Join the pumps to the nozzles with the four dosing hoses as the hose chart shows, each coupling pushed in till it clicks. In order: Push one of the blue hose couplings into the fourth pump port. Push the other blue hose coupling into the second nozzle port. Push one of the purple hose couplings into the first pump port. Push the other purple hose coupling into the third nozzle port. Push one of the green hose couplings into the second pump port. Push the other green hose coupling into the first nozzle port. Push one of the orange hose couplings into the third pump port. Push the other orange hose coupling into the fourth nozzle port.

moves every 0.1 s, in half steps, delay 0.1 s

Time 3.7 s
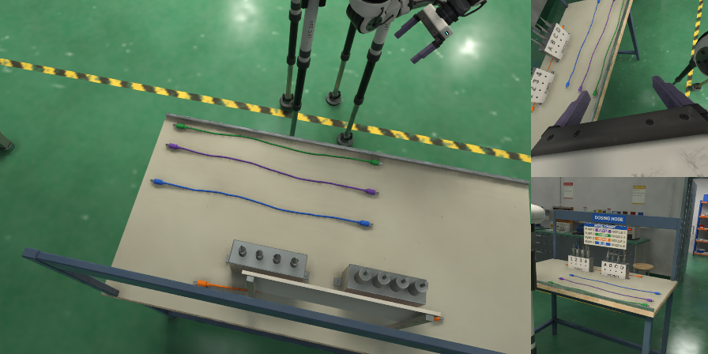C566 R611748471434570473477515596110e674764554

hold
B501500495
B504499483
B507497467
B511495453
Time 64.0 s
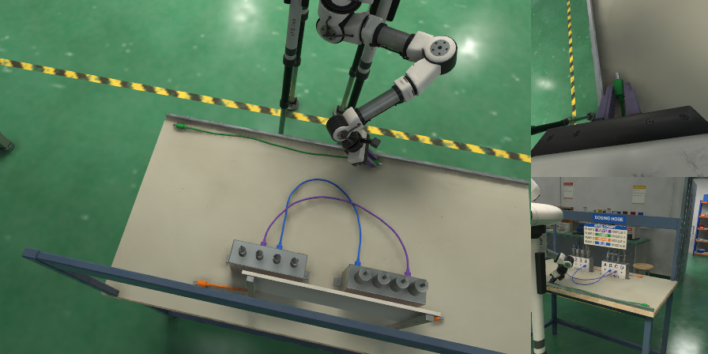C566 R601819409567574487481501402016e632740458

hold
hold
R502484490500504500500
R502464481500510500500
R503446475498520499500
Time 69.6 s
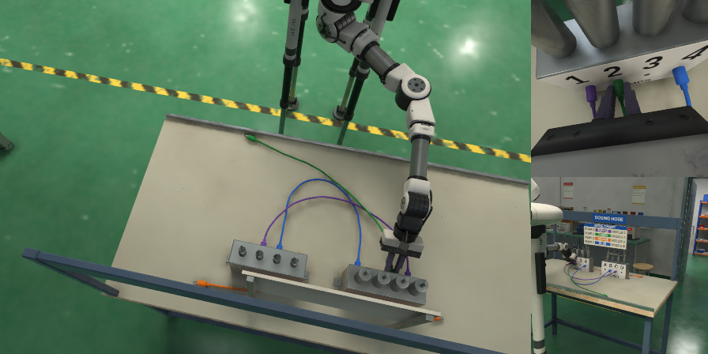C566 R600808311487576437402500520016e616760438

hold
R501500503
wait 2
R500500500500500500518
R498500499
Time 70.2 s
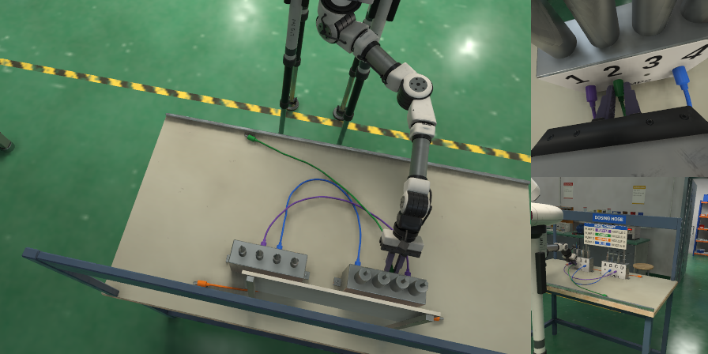C566 R600808311487575435402500520016e617760439

hold
hold
hold
R501500498
hold
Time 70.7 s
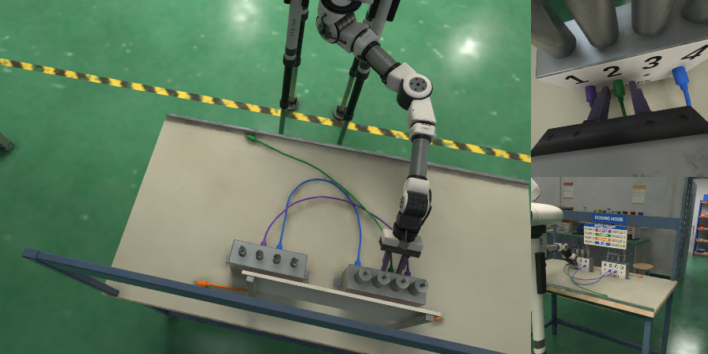C566 R600808311487575435402500520034e617760439

R500500500
hold
hold
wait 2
R502486514
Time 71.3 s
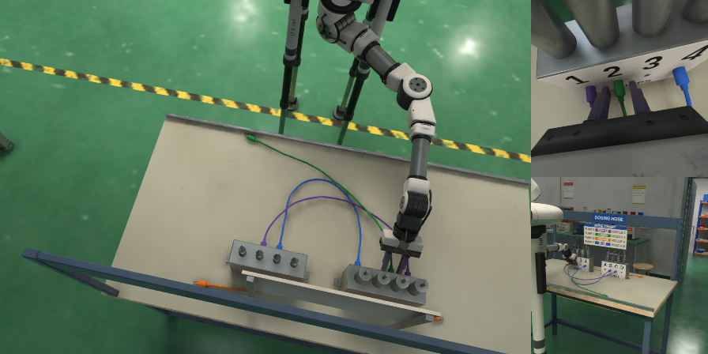C566 R600808311487575435402500520034e617760439

R506470531500504500500
R507452547500514500500
R500444559499524502500
R478456569499530502500
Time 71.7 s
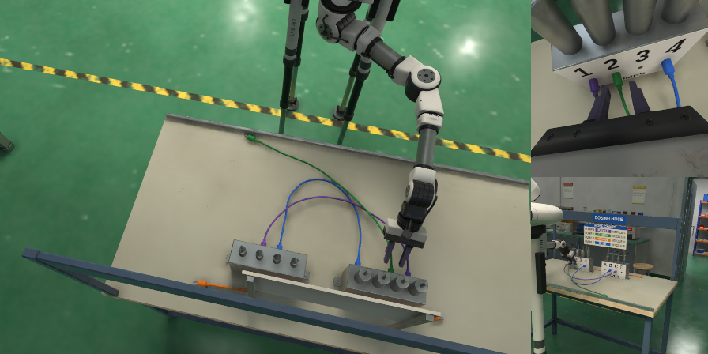C566 R601801319483575436404500527034e623756444

R453476575500536500500
R434492578500538500500
R425502578500538500500
R421506578499538502500
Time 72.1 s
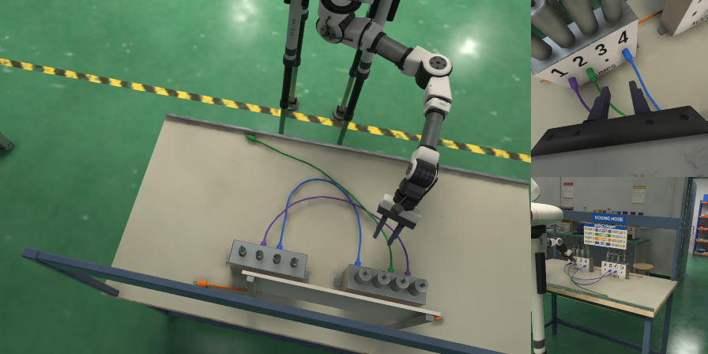C566 R590797335467575442413500550034e633755454

R418508579499538502500
R420508580500538500500
R419508582500540500500
R419508582499540502500
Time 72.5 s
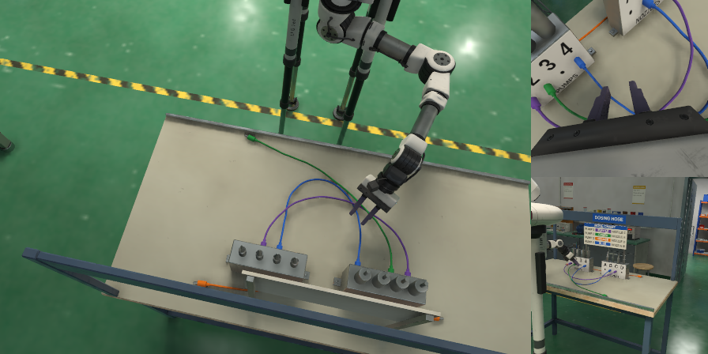C566 R573798352453575453430501572034e638759461

R420508580499538502500
R420508580502538501500
R421508583502538501500
R421508583499538502500
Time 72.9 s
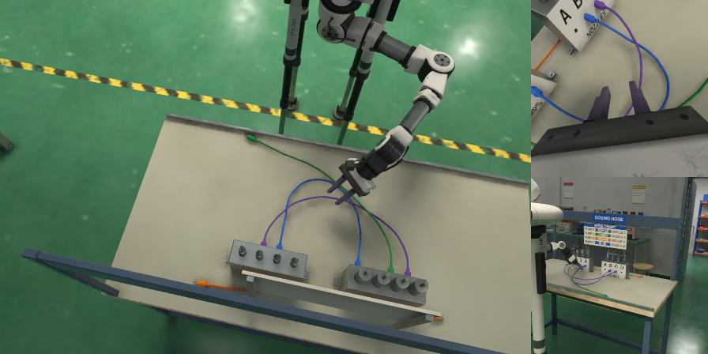C566 R556800369441575469453500588034e639763463

R424508582499538502500
R424508582500538500500
R424510582500538500500
R424510582502538501500
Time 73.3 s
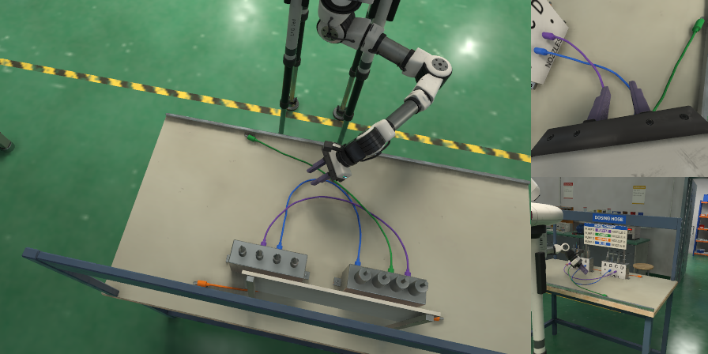C566 R540802387435574486480501598034e639767462

R426508581502538501500
R426508581500538500500
R425508583500538500500
R427508584500536500500
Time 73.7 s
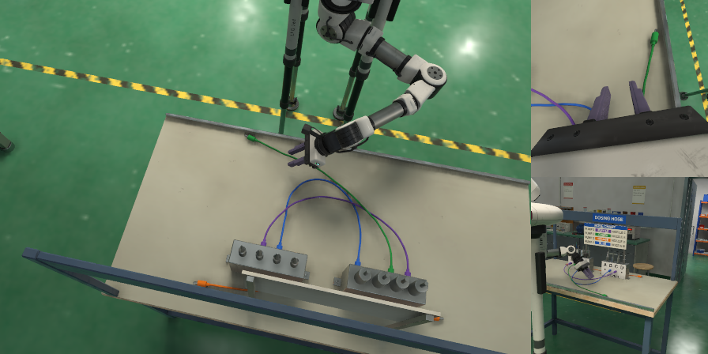C566 R523804405433574505508500600034e635770457

R429508580500536500500
R435508576500534500500
R441508568502530501500
R455504550501524503500
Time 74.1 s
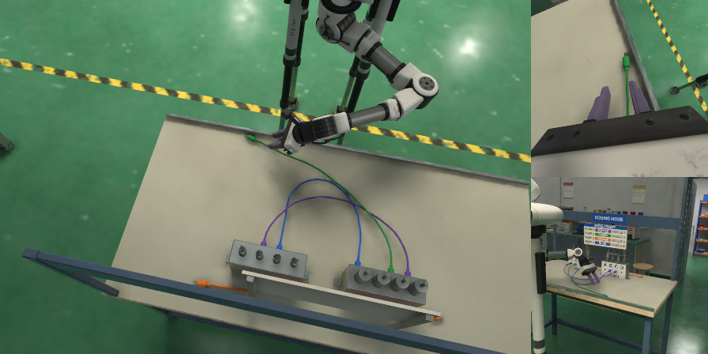C566 R508806422437574522534500594034e627771448

R472502533499516502500
R485502518500508500500
hold
hold
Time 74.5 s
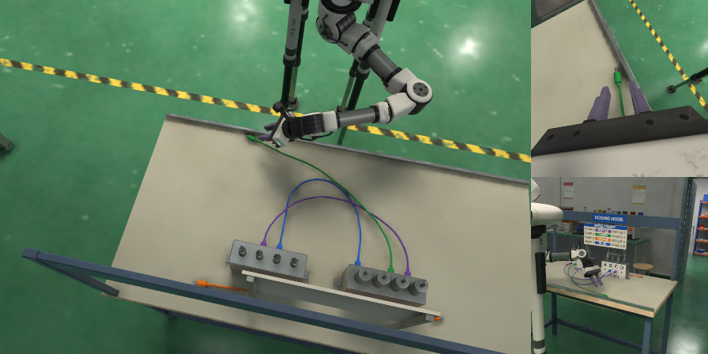C566 R503807428439574529543500590034e622773444

hold
hold
R493514492500502500500
R484530486500504500500
R484538486
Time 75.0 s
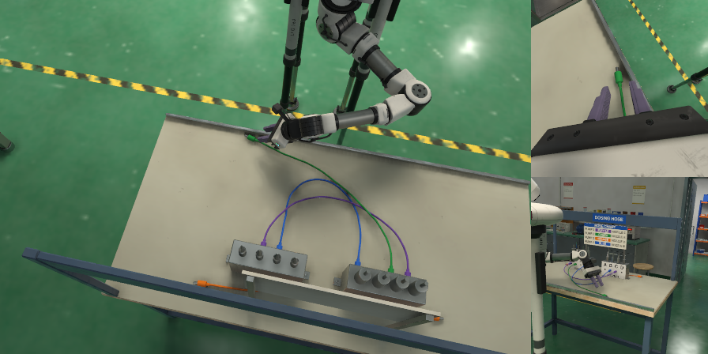C566 R502809427439574530544500590034e621773443

R490538489500502500500
R494534493
R497530497
R498520495
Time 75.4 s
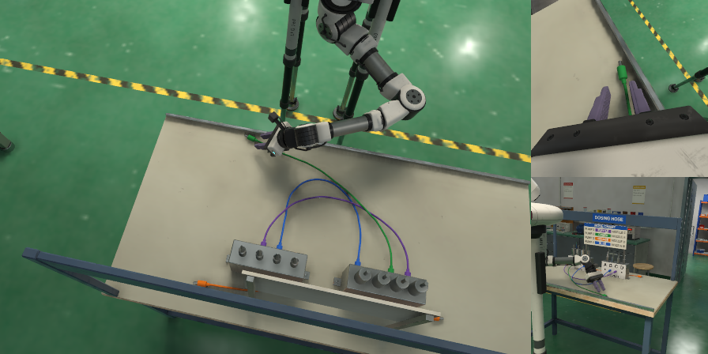C566 R500817425440574531545500589034e618777441

R494510489
R488506479
R484502468
R482500461
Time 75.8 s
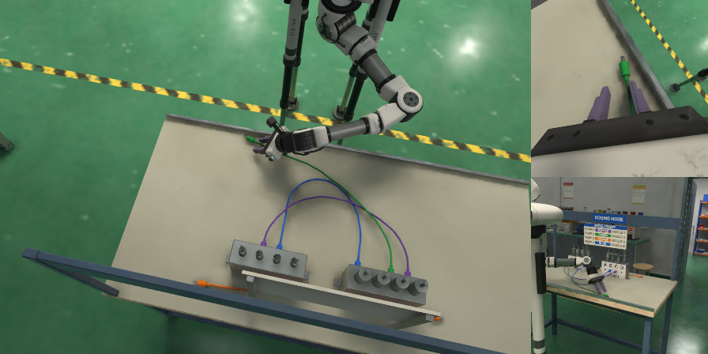C566 R498819422440574531545500589034e616779440

R481500463
R491494485
R503490508
R508492512
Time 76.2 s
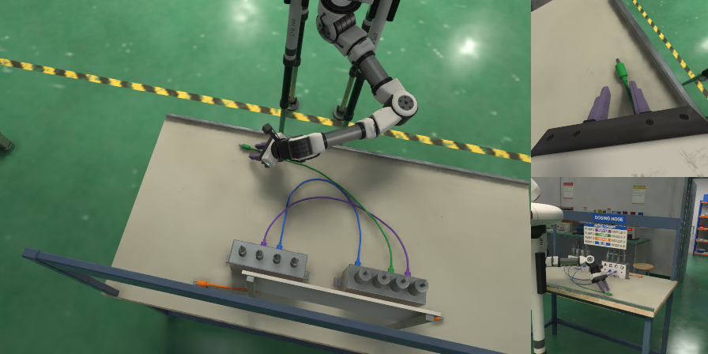C566 R495818417440574531545500589034e612778437

hold
hold
hold
R492496507500496500500
R482494516500490500500
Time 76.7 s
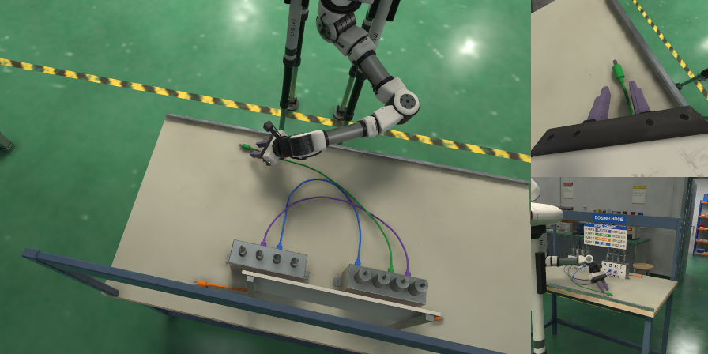C566 R496817418440574530545500589034e613778438

R474492523500484500500
R471494526500480500500
R478506519500486500500
R487520509500494500500
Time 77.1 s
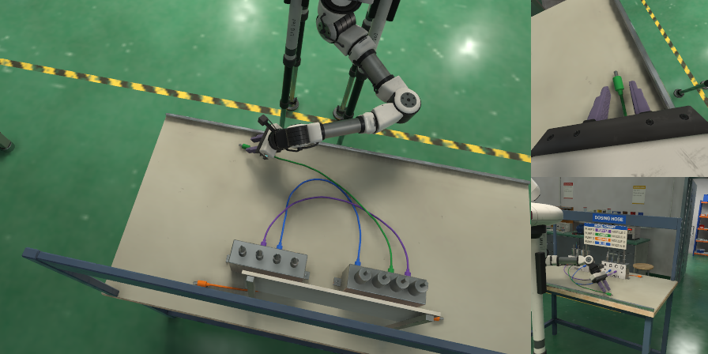C566 R491816422437574523535500594034e613775437

R494526504
R497524503
R497514501
hold
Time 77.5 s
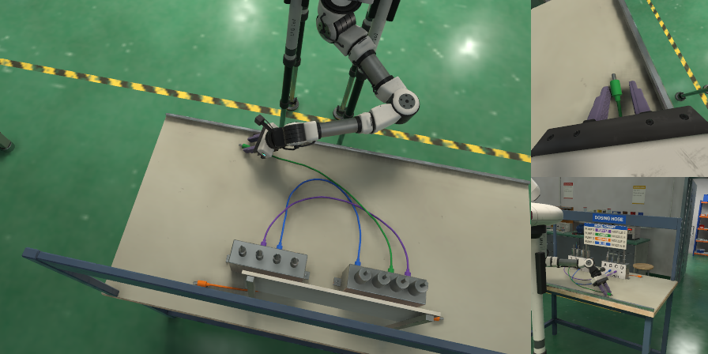C566 R489821423437574522533500595034e612777437

hold
R500502500500498500466
hold
R500502500500500500500
hold
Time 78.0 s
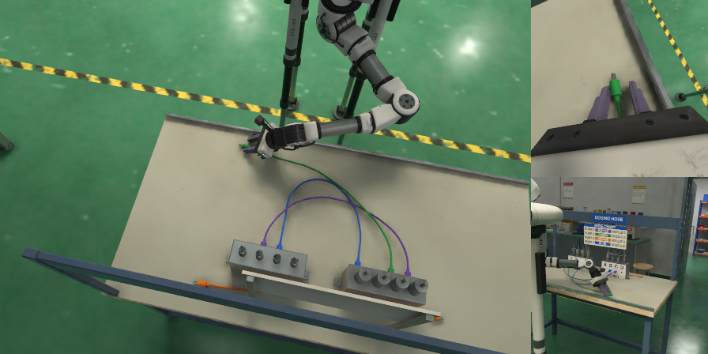C566 R489821423436574521532500595034e613777437

hold
hold
hold
hold
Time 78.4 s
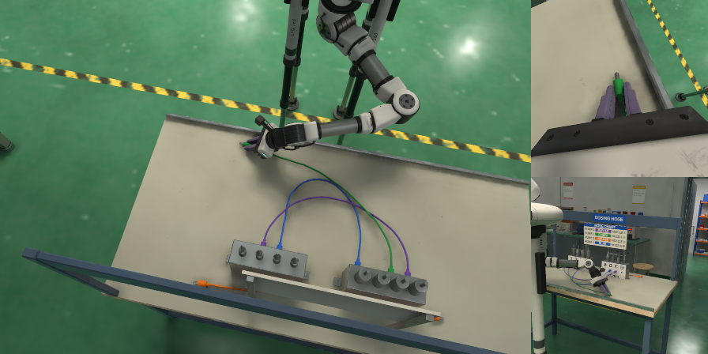C566 R489821424436574522532500595016e613777437

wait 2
R501484492500498500500
R507466484500492500500
R510448478500482500500
R512440473500472500500
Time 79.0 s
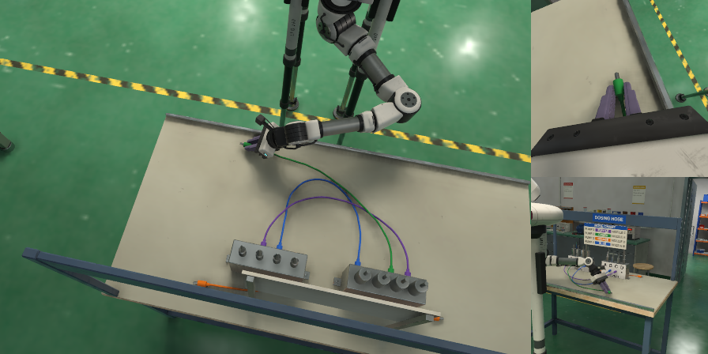C566 R490817421435574519528500596016e613775437

R519448463500466500500
R524460452502464501500
R529474441502464501500
R532484433500464500500
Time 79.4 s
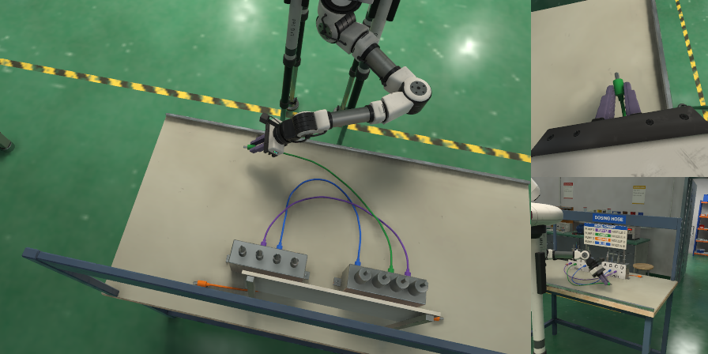C566 R495806412433574502503500600016e619766440

R536492429500462500500
R536498429500462500500
R539498428500462500500
R539498428500464500500
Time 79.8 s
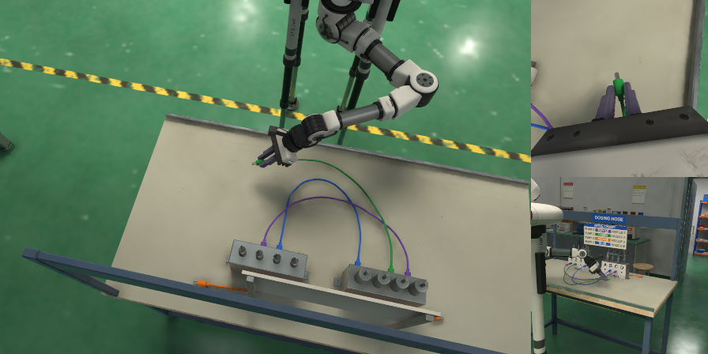C566 R502805397435574483475500597016e623761443

R539498428500464500500
R539498428500462500500
R541498429500462500500
R540498430500464500500
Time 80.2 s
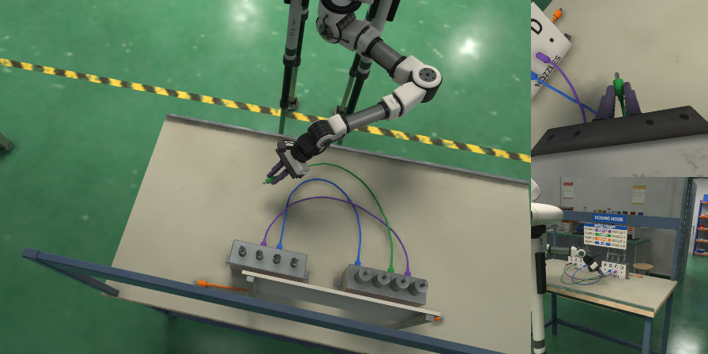C566 R511804381442574466449500586016e624757445

R541498429500464500500
R541498429500462500500
R541498429501462498500
R540498430501462498500
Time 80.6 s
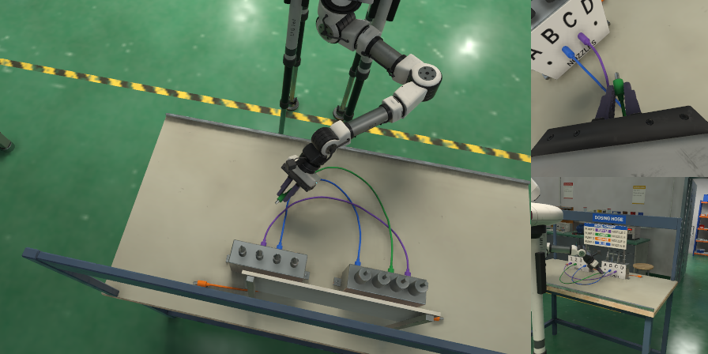C566 R520803366453573451427499569016e623754444

R540498430500462500500
R540500430500464500500
R534504430500464500500
R527510431500462500500
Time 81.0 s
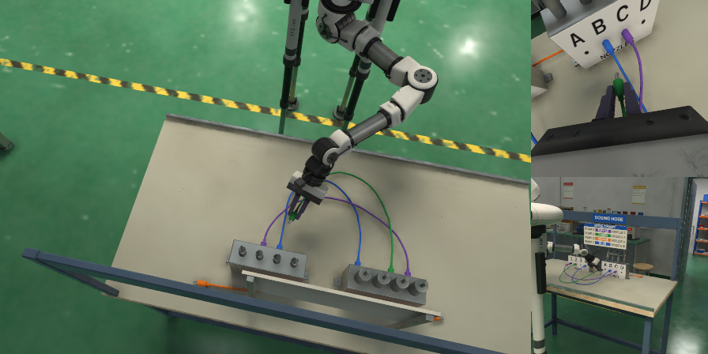C566 R529803351468574440411499546016e619753441

R512518435500466500500
R502522442501470498500e451502467
R495522454501478498500
R493516466500488500500
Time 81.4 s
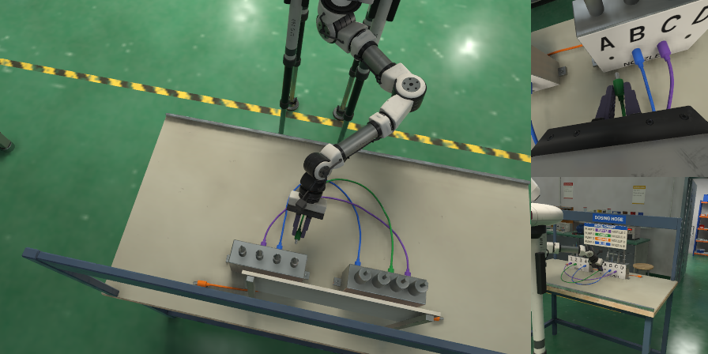C566 R531806337484574434403500523016e610754434

R497510481
hold
hold
hold
hold
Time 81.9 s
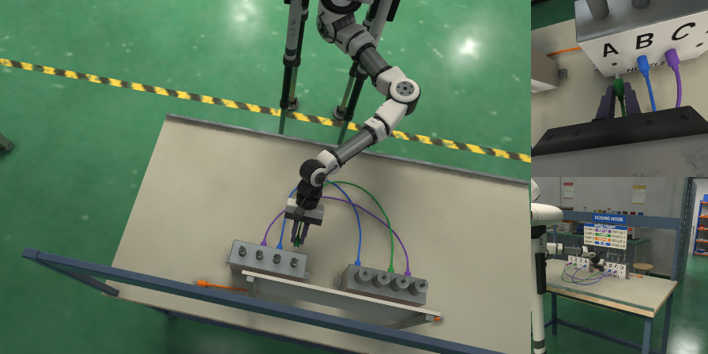C566 R531808334486574434402499520016e606756432

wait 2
R497502488501498498500
R495502476
R495502476
R496502480
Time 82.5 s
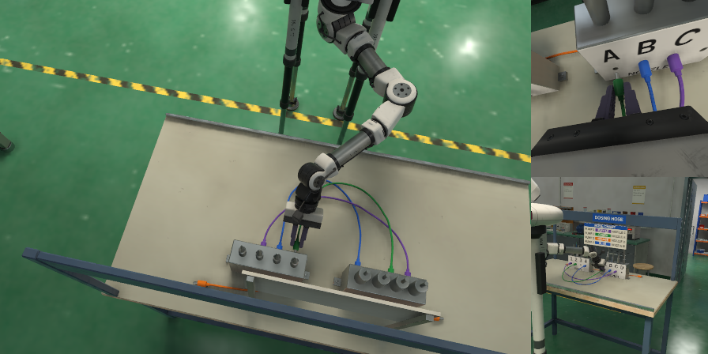C566 R530808330487574434402500520016e604756430

R497500483498500499500
R496500485
R495502482
R496502480
